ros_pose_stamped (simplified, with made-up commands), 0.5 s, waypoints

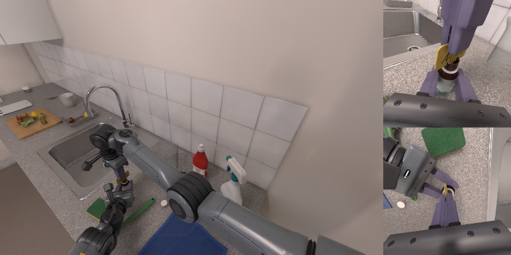R 720 -176 130, 0 0 -100, 99 15 0, 1. L 723 -181 54, 74 -58 -34, -62 -78 0, 34. Base. Camera 219 -64 693, 54 -59 -60, -74 -67 0
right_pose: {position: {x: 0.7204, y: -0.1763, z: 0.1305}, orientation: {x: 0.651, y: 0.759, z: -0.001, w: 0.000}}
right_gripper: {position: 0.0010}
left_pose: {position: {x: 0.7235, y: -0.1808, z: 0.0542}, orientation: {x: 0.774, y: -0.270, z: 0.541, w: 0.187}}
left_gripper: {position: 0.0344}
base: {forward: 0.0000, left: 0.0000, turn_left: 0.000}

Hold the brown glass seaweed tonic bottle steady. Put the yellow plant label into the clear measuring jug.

right_pose: {position: {x: 0.7213, y: -0.1757, z: 0.1444}, orientation: {x: 0.649, y: 0.761, z: -0.001, w: 0.001}}
right_gripper: {position: 0.0001}
left_pose: {position: {x: 0.7217, y: -0.1792, z: 0.0397}, orientation: {x: 0.783, y: -0.276, z: 0.526, w: 0.185}}
left_gripper: {position: 0.0000}
base: {forward: -0.0002, left: 0.0000, turn_left: 0.000}
